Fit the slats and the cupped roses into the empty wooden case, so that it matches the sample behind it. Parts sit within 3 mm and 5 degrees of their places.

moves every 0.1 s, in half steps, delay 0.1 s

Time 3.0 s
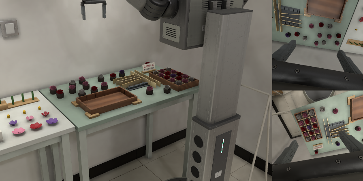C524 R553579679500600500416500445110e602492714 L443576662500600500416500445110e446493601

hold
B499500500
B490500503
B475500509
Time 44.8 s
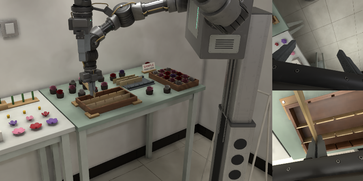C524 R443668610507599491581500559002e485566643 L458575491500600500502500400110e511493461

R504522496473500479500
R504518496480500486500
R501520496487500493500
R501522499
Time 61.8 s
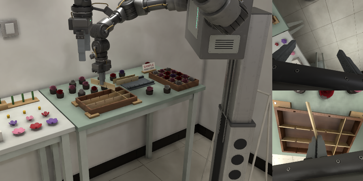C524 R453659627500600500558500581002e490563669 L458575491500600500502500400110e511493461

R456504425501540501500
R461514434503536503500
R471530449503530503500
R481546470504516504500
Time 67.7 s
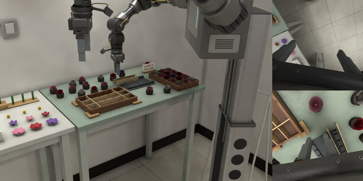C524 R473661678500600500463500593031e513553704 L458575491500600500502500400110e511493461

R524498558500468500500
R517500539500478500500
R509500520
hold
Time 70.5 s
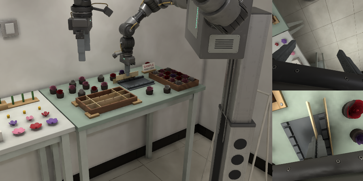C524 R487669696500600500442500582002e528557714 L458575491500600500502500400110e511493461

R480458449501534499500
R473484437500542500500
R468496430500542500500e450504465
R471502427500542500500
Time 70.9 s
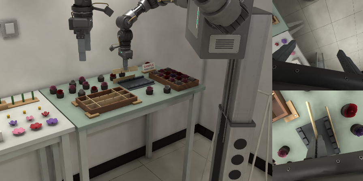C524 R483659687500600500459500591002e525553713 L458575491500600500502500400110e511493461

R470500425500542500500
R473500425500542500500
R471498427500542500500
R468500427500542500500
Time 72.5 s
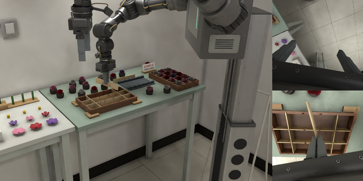C524 R460659631500600500563500578002e492563672 L458575491500600500502500400110e511493461

R481526451503532503500
R486542469504520504500
R491550483506508506500
R497538494
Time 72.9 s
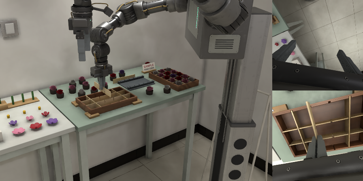C524 R455664620499600502581500559002e489568661 L458575491500600500502500400110e511493461

hold
R499502501501500501500
hold
hold
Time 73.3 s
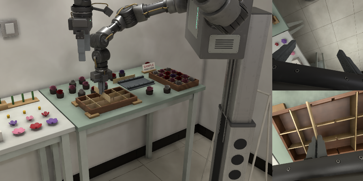C524 R454669619497600504581500559002e489571658 L458575491500600500502500400110e511493461

R501510499
R501518499
R503518497499500499500
R504510496
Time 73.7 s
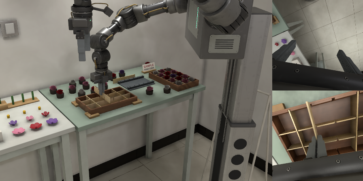C524 R454671619497600504581500559002e489572658 L458575491500600500502500400110e511493461

R504506496497500497500
R503504497496500496500
R500504500494500497500
R500506500494500497500
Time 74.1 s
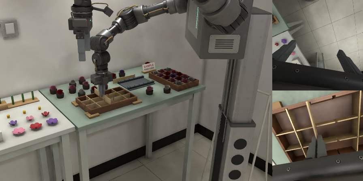C524 R455672618499600502581500559002e490573657 L458575491500600500502500400110e511493461

R499512501
R499518501
R499524501
R500528500
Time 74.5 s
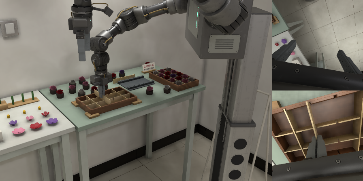C524 R454675619500600500581500559002e490575657 L458575491500600500502500400110e511493461

R500528500
R500522500
R499512501
hold
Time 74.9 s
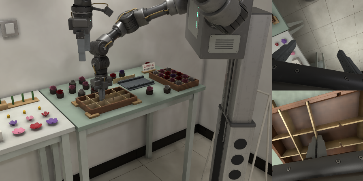C524 R454680619500600500581500559002e491578655 L458575491500600500502500400110e511493461

R500502500
hold
hold
R500502500500500500512
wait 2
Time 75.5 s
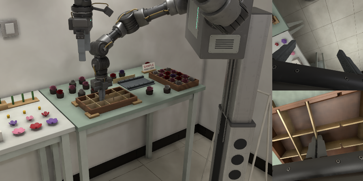C524 R454680619500600500581500559002e491578655 L458575491500600500502500400110e511493461

hold
R500480500
R501448501
R501420510500496500517
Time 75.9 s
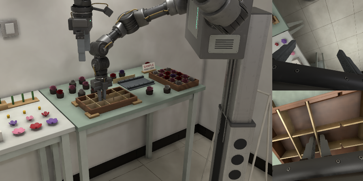C524 R454680619500600500581500559014e491578655 L458575491500600500502500400110e511493461

R506412525500490500500e492438548
R510428541500482500500
R512454551500470500500
R513478561501462499500
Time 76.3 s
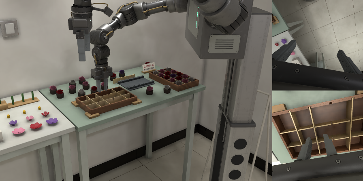C524 R455664622499600500577501564031e490568664 L458575491500600500502500400110e511493461

R513490566501458499500
R516496572500458500500
R518498573499458499500
R518500573499458499500
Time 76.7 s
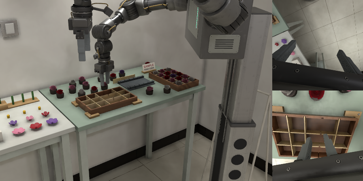C524 R458661635499600500558500582031e493563675 L458575491500600500502500400110e511493461

R516498575500458500500
R516498575500458500500
R515498573500458500500
R516500572500460500500
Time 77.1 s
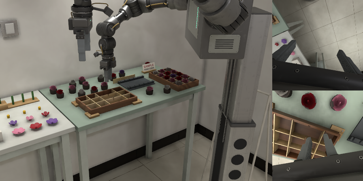C524 R461661647500600500536500593031e499560686 L458575491500600500502500400110e511493461

R516500572500460500500
R516498575500458500500e529478542
R515498573500458500500
R516498575500458500500
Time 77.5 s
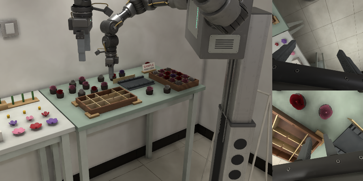C524 R465661663500600500505500600031e505557694 L458575491500600500502500400110e511493461

R518498573500458500500
R516498572500458500500
R518498573500458500500
R516498575500458500500
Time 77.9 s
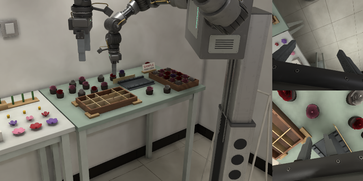C524 R468661678500600500477500597031e511554702 L458575491500600500502500400110e511493461

R516498575500458500500
R513498566500462500500
R513500558500468500500
R509498537500478500500
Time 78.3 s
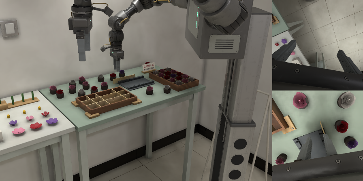C524 R471660692500600500451500587031e517552707 L458575491500600500502500400110e511493461

R504500518
hold
R500500500
hold
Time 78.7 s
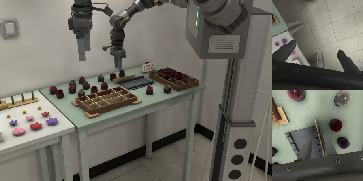C524 R472661697500600500443500582031e518552709 L458575491500600500502500400110e511493461

R504502501500500500483
R521514515
R540530528
R548548534
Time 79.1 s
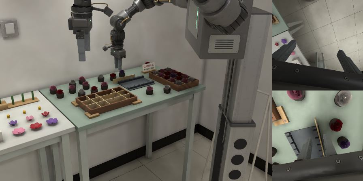C524 R473661697500600500443500582023e519552709 L458575491500600500502500400110e511493461

R543558528
R527562518
R511560508
R501552501
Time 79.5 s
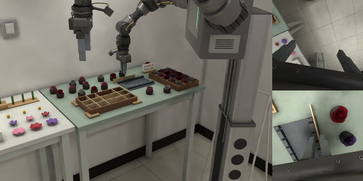C524 R482672703500600500443500582014e523557712 L458575491500600500502500400110e511493461

R499540499
R500522500
hold
hold
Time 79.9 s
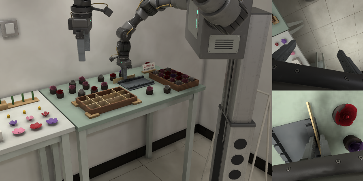C524 R482680703500600500443500582014e521563709 L458576491500600500502500400110e511493461

R500500500500500500486
hold
hold
hold
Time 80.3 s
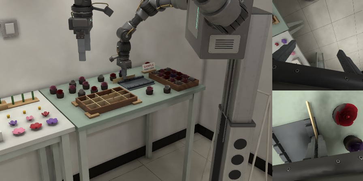C524 R482680703500600500443500582003e521563709 L458575491500600500502500400110e511493461

hold
hold
R500466500
R501430499
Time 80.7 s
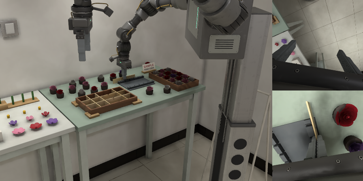C524 R482680703500600500443500582002e521563709 L458575491500600500502500400110e511493461

R497402489500502500500
R497402475500506500500
R494426460500520500500
R491458449501532499500
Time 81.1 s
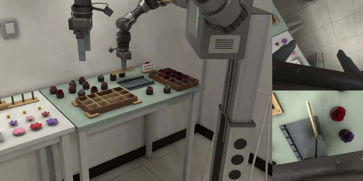C524 R481662700499600500445500584002e526554714 L458575491500600500502500400110e511493461

R488484441501540499500
R485496432500542500500
R484502428500542500500
R485500427500542500500
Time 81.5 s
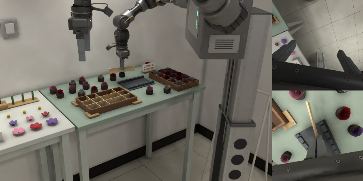C524 R479659689500600500469500595002e523552712 L458575491500600500502500400110e511493461

R487500425500542500500
R488500427500542500500
R485500427500542500500
R485500429500542500500
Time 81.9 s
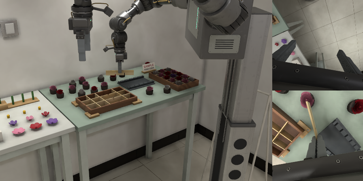C524 R476659674500600501497499600002e516555706 L458575491500600500502500400110e511493461

R487500428499542499500
R487500428500542500500
R485498427500542500500
R487500428500542500500
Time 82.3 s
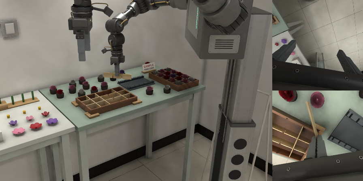C524 R473659661500600500525500597002e509558699 L458575491500600500502500400110e511493461

R485500427500544500500e464510454
R485500427500544500500e464510451
R485498427500542500500e466510449
R487500428500542500500e470512451
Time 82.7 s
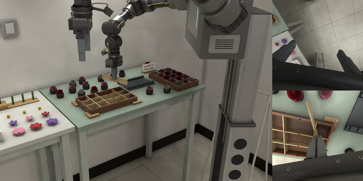C524 R470659646500600500551500586002e502560690 L458575491500600500502500400110e511493461

R487502431501542501500
R487504434501542501500
R490514442501538501500
R491524452501532501500
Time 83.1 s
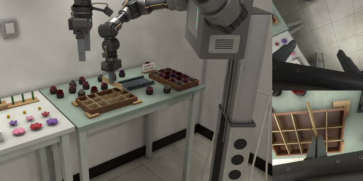C524 R467660633500600500573500568002e496563680 L458575491500600500502500400110e511493461

R494540469504518504500
R496550482506508506500
R499540493
hold
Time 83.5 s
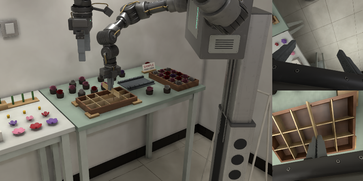C524 R466668627498600504581500559002e493569672 L458575491500600500502500400110e511493461

hold
hold
hold
R501510499
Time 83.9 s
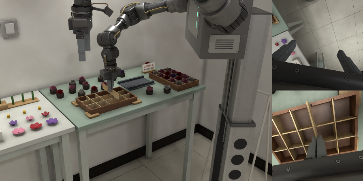C524 R466669627497600504581500559002e493571671 L458575491500600500502500400110e511493461

R503518497
R504518496
R503510494
R501506496497500497500
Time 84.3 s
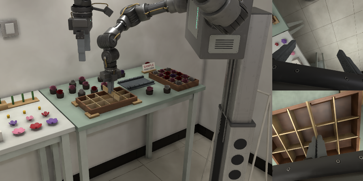C524 R466671627498600504581500559002e494572670 L458575491500600500502500400110e511493461

R501504499494500497500
R500504500494500497500
R501506501496500499500
R501512501
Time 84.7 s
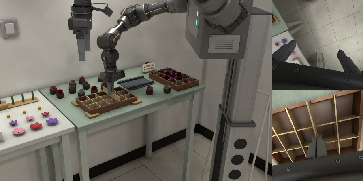C524 R466672626499600501581500559002e494573671 L458575491500600500502500400110e511493461

R499518501499500499500
R499524501
R499528501
R500528500
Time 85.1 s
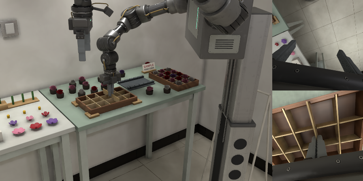C524 R466676627500600500581500559002e495575670 L458575491500600500502500400110e511493461

R500522500
R500512500
hold
hold
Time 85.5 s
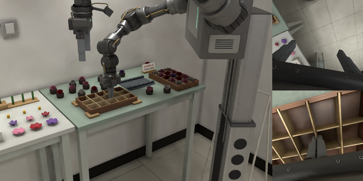C524 R466680627500600500581500559002e495578669 L458575491500600500502500400110e511493461

R500500500500500500512
hold
hold
hold
R501494499
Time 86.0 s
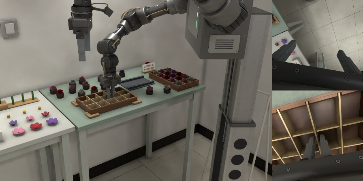C524 R466680627500600500581500559014e495578669 L458575491500600500502500400110e511493461

R501466499
R499434504500500500540
R493416521500506500540
R488418544500512500530e500444542
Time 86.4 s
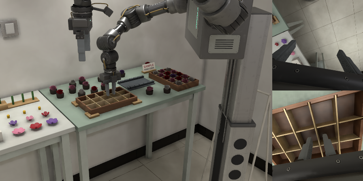C524 R466672627500600500581500559035e495574671 L458575491500600500502500400110e511493461

R478444574500524500500e510456549
R472476596500534500500e520474554
R468498612500538500500
R465504615500538500500
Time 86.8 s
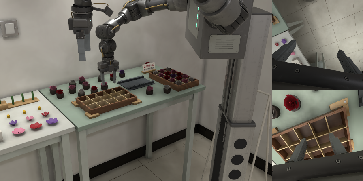C524 R462663642500600500590500544058e497566681 L458575491500600500502500400110e511493461

R465506615500538500500
R467508613500540500500
R467506613500540500500
R465506615500538500500
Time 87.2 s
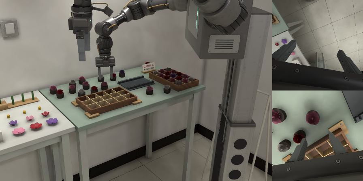C524 R455664664500600500598500519058e502565689 L458575491500600500502500400110e511493461

R465506615500538500500
R465508615501538501500
R465508612503538500500
R468508606501536499500e466516435
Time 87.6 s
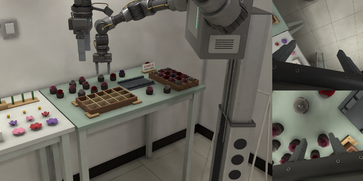C524 R449665687500600499600500493058e503567689 L458575491500600500502500400110e511493461

R474506589500532500500e458526417
R475502571503524503500e468538415
R481500548503516503500e483536444
R487498527
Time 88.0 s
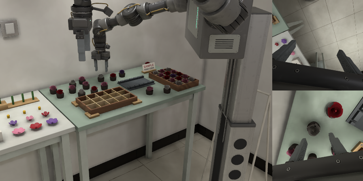C524 R444667703500600500597500474058e496572676 L458575491500600500502500400110e511493461

R496498510
hold
hold
hold
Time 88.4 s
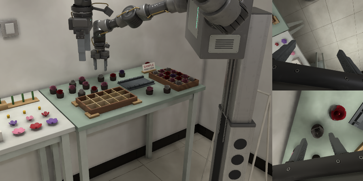C524 R443666705500600500596500472058e495574673 L458575491500600500502500400110e511493461

hold
hold
R501502499
hold
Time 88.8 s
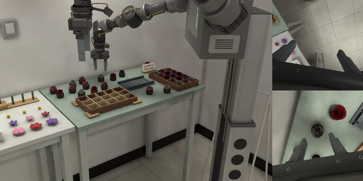C524 R443666705500600500596500472058e495574673 L458575491500600500502500400110e511493461

hold
hold
R499522501500500500497
R499542504
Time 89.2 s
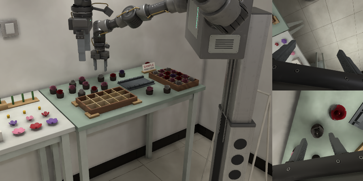C524 R443667705500600500596500472058e495574673 L458575491500600500502500400110e511493461

R501554501500500500497
R500546500e518550487
R501530496499500501497e513534490
hold
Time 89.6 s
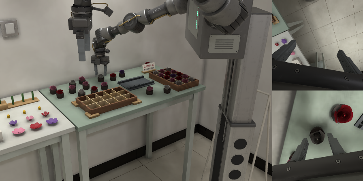C524 R443676705500600500596500472049e498582670 L458575491500600500502500400110e511493461

R499502499500500500497
hold
R500500500500500500497
hold
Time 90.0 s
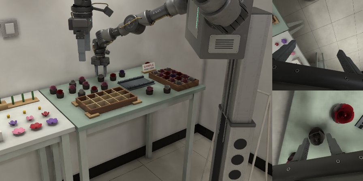C524 R443677705500600500596500472043e499584670 L458575491500600500502500400110e511493461

R499498501500500500497
hold
R500500500500500500497
R501500499
